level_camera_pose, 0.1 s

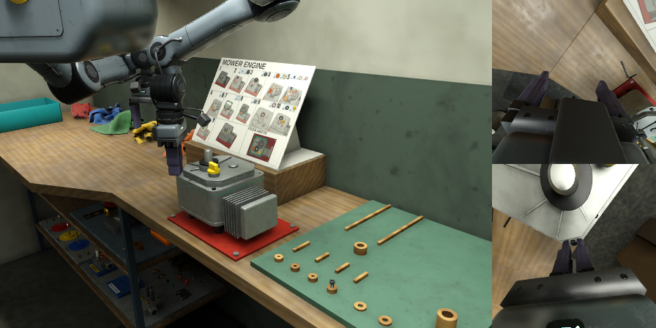R -193 376 1017, -1 100 0, -13 0 -99, 13. L -304 328 1286, 0 100 0, 94 0 -34, 94. Base. Camera 521, -1 34 94, 100 4 0
R452594504499600500487500401013 L424582572500600500594500466094 B500500500

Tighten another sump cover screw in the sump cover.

R452594503499600500536500407013
